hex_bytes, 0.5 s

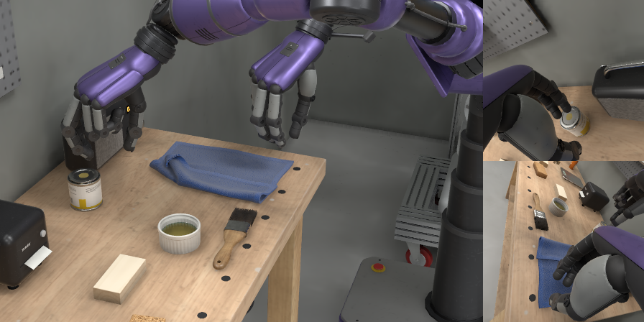R 111 846 1712, 0 100 0, -79 0 -61, 29, tips 26 54 218, 42 110 219, 11 110 220, -17 71 115, -38 68 104. L -296 801 1561, -4 100 0, 94 4 35, 68, tips 26 -35 218, 42 -129 220, 11 -130 219, -17 -70 116, -37 -69 104. Camera 940, 0 48 88, 100 0 0

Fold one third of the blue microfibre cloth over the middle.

800800800800800800D2C800800800800800800800800800800800800800800800889CC28337CD7FF765BBB8037C98017F487980280086E801800800800800800800
